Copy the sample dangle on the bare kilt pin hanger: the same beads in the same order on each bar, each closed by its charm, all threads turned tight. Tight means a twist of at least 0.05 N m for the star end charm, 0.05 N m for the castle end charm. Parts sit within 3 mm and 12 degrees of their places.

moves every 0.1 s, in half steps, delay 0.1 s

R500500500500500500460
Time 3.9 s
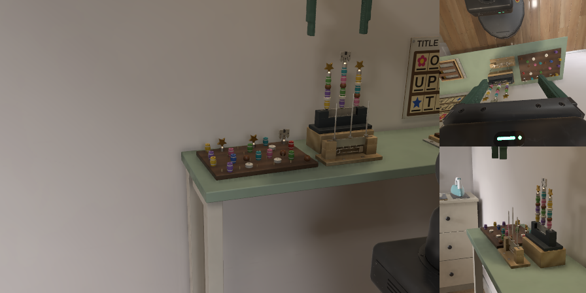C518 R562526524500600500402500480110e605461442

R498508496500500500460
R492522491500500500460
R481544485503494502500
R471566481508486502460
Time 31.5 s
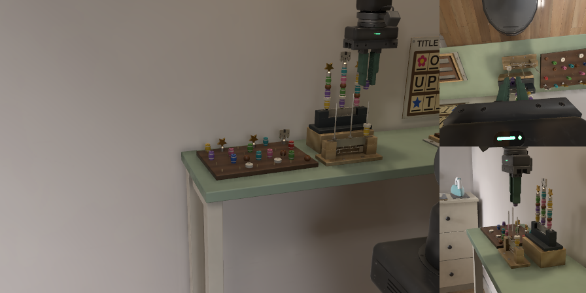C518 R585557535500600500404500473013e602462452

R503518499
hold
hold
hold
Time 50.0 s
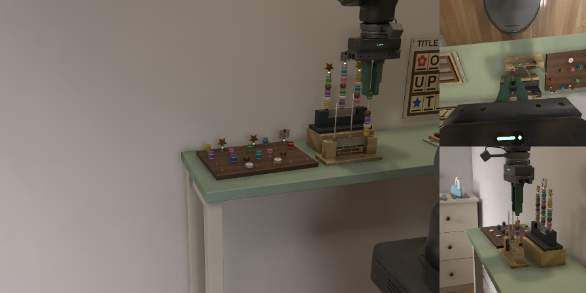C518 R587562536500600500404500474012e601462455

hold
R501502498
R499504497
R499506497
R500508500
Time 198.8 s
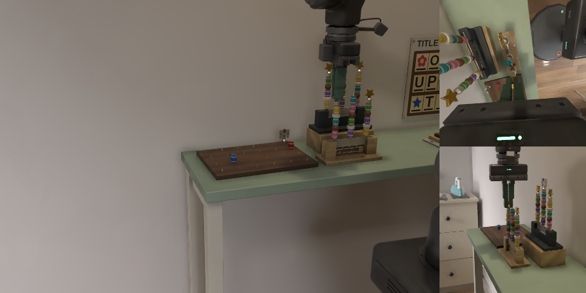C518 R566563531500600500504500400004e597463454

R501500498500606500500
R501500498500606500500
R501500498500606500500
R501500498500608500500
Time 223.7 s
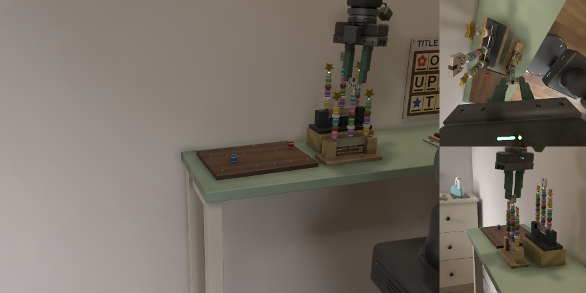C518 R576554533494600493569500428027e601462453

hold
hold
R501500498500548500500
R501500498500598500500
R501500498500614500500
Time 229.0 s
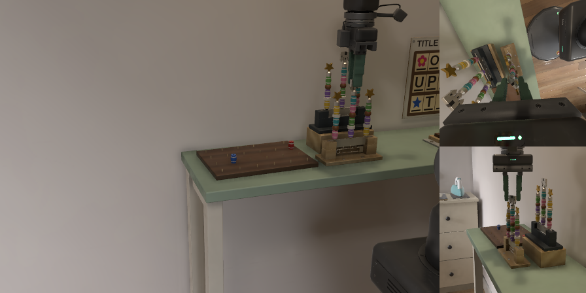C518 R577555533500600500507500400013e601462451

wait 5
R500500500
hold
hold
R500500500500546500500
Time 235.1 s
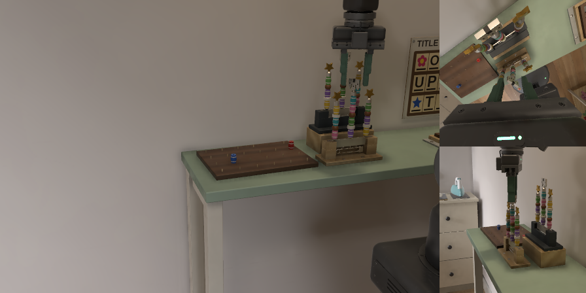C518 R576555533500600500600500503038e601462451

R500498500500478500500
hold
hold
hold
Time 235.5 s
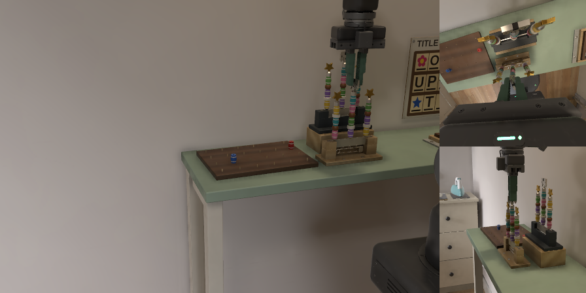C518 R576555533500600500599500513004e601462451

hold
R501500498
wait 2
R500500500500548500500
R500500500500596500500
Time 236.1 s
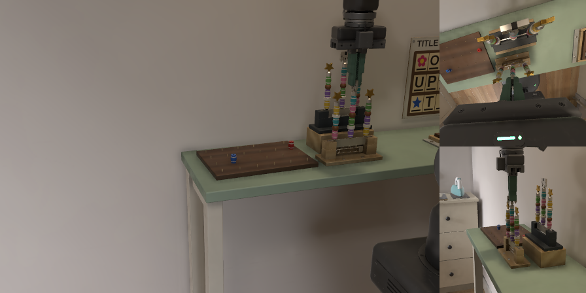C518 R576555533500600500600500508004e601462451

R500500500500614500500
R501500498500614500500
R501500498500614500500
R500500500500616500500
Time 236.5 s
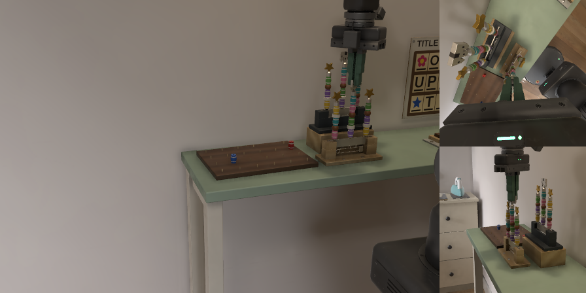C518 R576555533499600500571500430004e601462451

R500500500501616498500
R500500500501614498500
R501500498500614500500
R501500498500614500500
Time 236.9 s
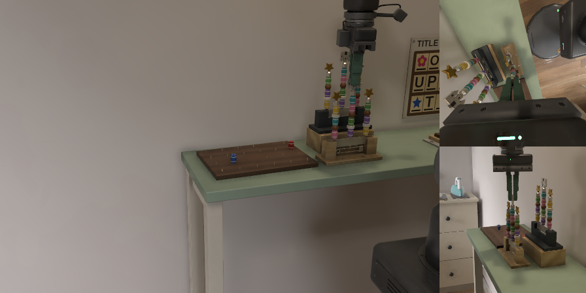C518 R576555533500600500491500400004e601462451

R500500500498614499500
R500500500498616499500
R501500498500616500500
R501500498500614500500
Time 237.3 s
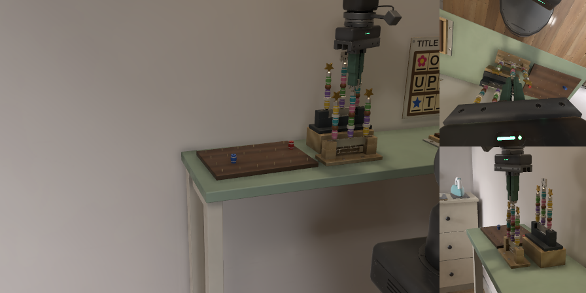C518 R576555534500600500412500453004e601462451

R501500498500614500500
R501498498500616500500
R501498498500616500500
R501500498499614502500
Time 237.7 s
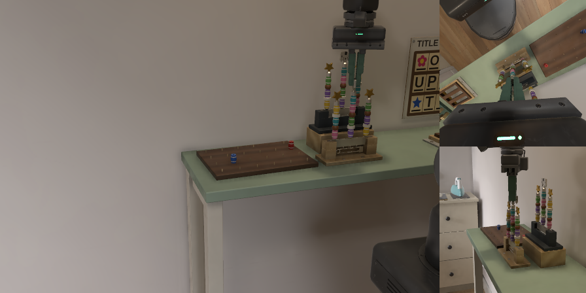C518 R576555533500600501404500528004e601462451

R501500498499614502500
R501500498500614500500
R500500500500614500500
R500500500499616502500
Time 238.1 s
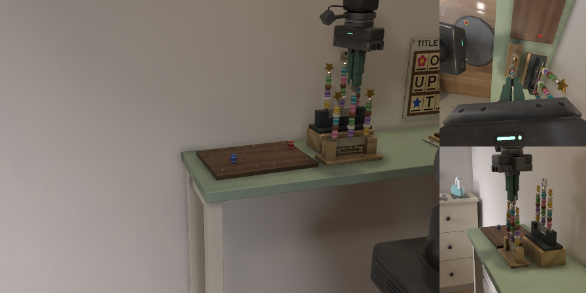C518 R576555533501600500460500592004e601462451

R501500498499616502500
R501500498500614500500
R500500500500614500500
R500500500500608500534
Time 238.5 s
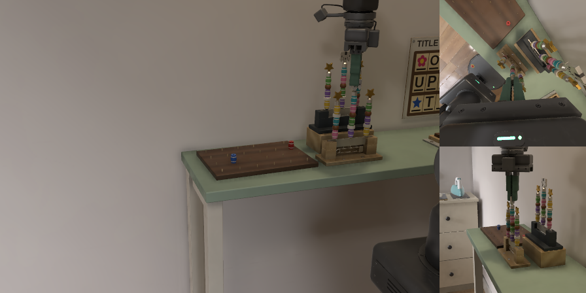C518 R576555533500600500545500589004e601462451

R501498498500566500500
R501498498502522501500
hold
hold
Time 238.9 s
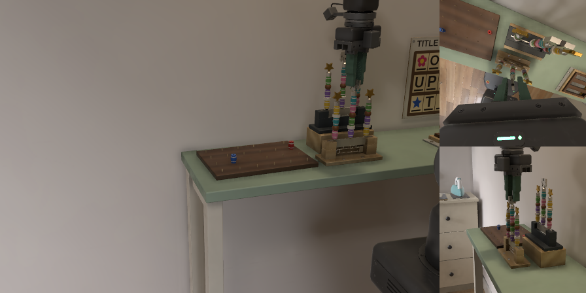C518 R576555533500600500577500564031e601462451

hold
R500500500500492500500
R501500498500452500500
R501500498500408500500
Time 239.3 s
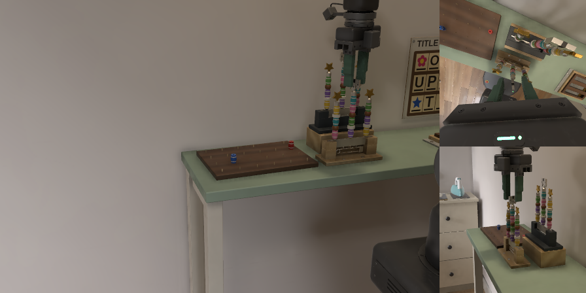C518 R576555533500600500572500570038e601462451

R501500498500388500500
R500500500500384500500
R500498500500384500500
R500498500500386500500
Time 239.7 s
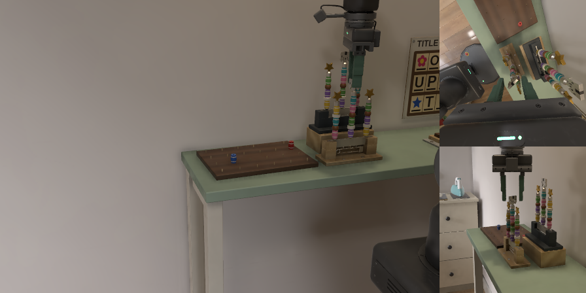C518 R576555533500600500485500599038e601462451

R501500498500386500500
R501500498500386500500
R501498498500386500500
R500498500500384500500
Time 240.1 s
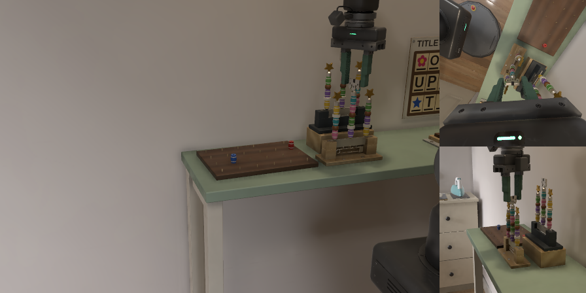C518 R576555533500600500421500561038e601462451

R500500500500384500500
R501500498500386500500
R501500498500386500500
R500500500500384500500
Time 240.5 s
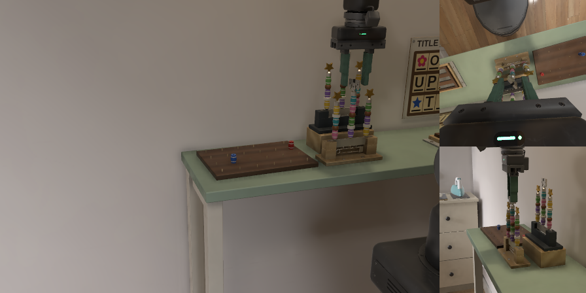C518 R576555533500600500403500477038e601462451

R500500500500384500500
R501498498501386498500
R501498498501386498500
R501500498500386500500
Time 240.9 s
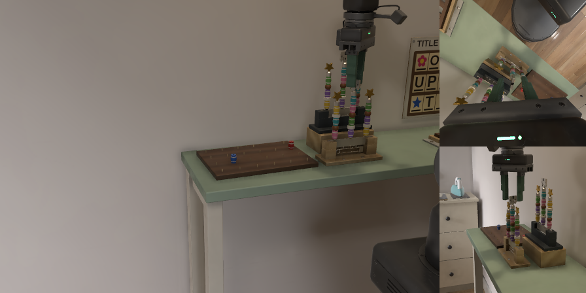C518 R576555533500600500455500410038e601462451

R500500500500384500500
R500500500500384500500
R500500500500386500500
R501498498500386500500
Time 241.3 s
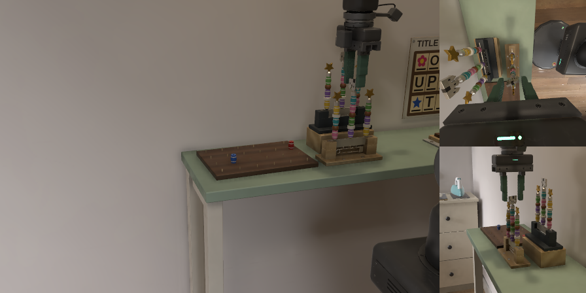C518 R576555533500600500541500409038e601462451

R501498498500386500500
R501500498500384500500
R500500500500384500500
R500500500499394502462
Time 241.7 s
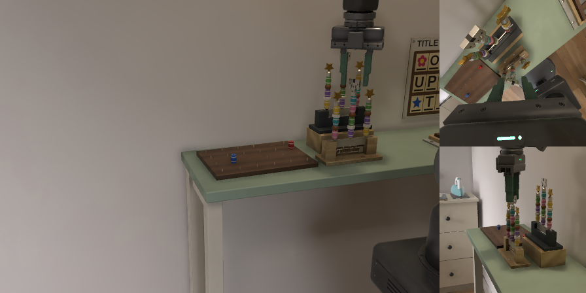C518 R576555533500600500596500474038e601462451

R501498498499434502500
hold
hold
hold
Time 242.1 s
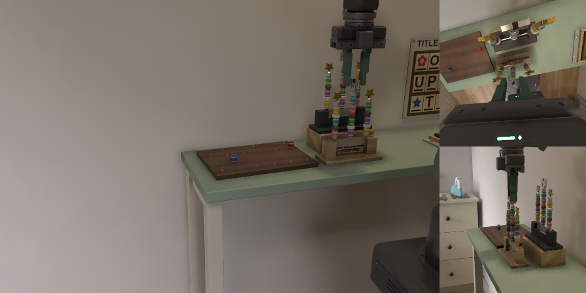C518 R576555533500600500599500513004e601462451

R500500500
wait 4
R500502500
hold
hold
R500502500502544501500
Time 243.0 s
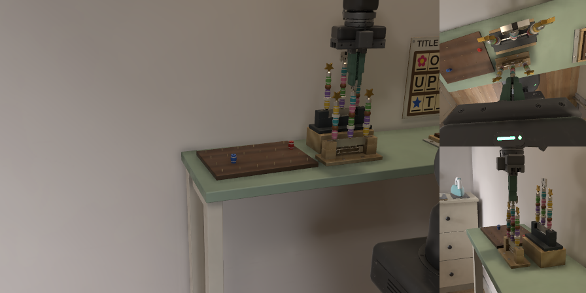C518 R576555533500600499599500513004e601462452

R500502500502590501500
R500502500500608500500
R501502498500610500500
R503502499500610500500
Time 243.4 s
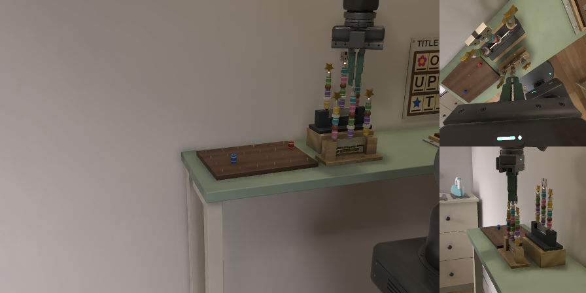C518 R576555533500600500592500460004e601462451

R503502499500610500500
R503502499498610499500
R501502498498610499500
R500502500500610500500
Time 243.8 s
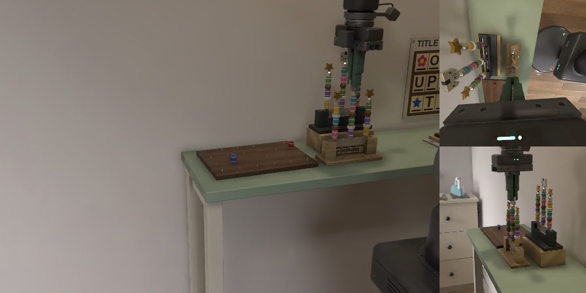C518 R576555533500600500532500405004e601462451

R501502498500608500500
R503502499500608500500
R503502499500610500500
R501502498500610500500
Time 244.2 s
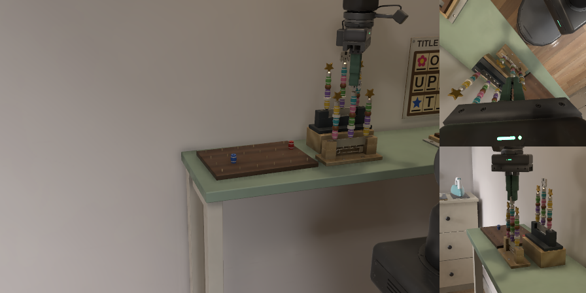C518 R576555533500600501452500412004e601462451

R501502498498610499500
R501502498498610499500
R501502498498608499500
R499502497499608502500
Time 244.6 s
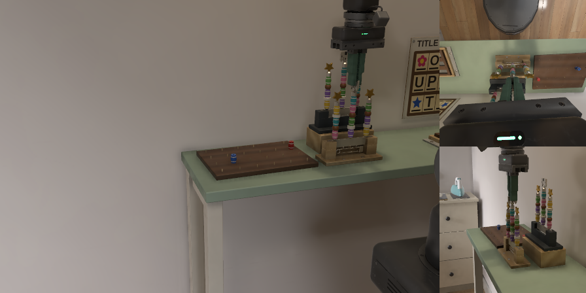C518 R576555534500600501403500477004e601462451

R499502497499610502500
R499502497500610500500
R499502497498608499500
R498502499499600502500
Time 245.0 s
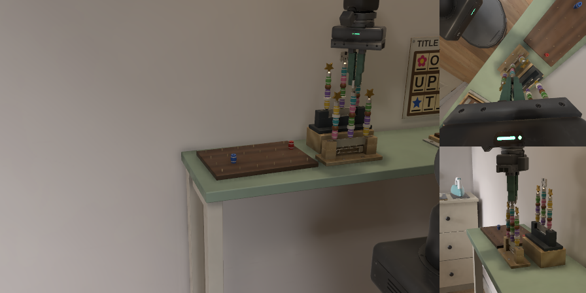C518 R577555533500600501417500555004e601462451

R498502499499588502500
R499502497500568500500
R499502497500546500500
R498502499500524500500
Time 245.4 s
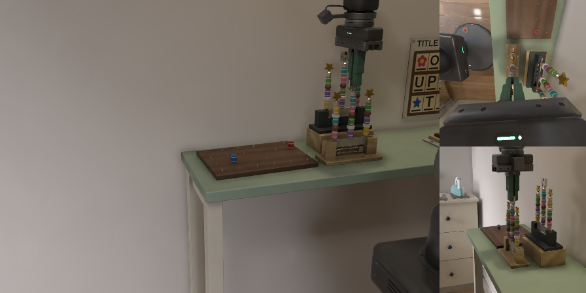C518 R577555533500600500466500594004e601462451

hold
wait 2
R500500500500500500500
hold
hold
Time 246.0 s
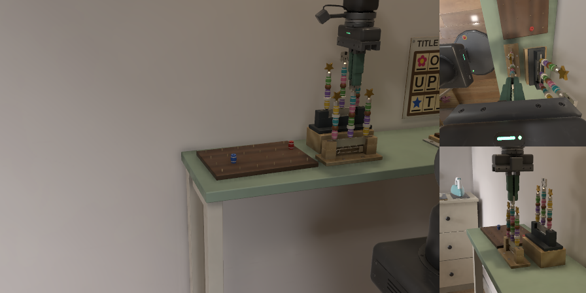C518 R577555534500600500475500597004e601462451

hold
R501500498500500500516
hold
hold
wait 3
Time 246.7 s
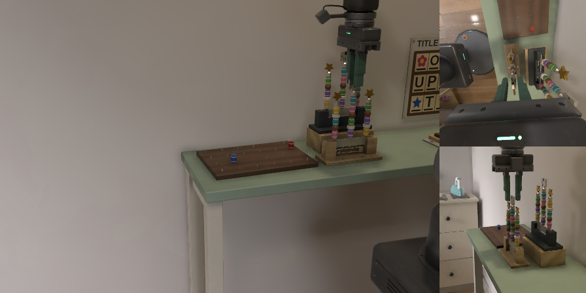C518 R577555533500600500475500597020e601462451

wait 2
R498488499500502500500
R498474499500498500500
R499456497500472500500
R494446494500446500500
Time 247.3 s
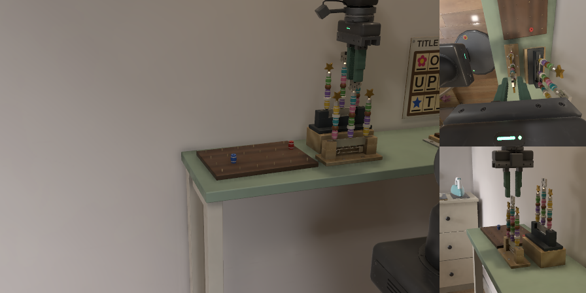C518 R576550533500600500467500594020e602462450

R476458482500434500500
R455478470500430500500
R445490464500430500500
R446494462500432500500
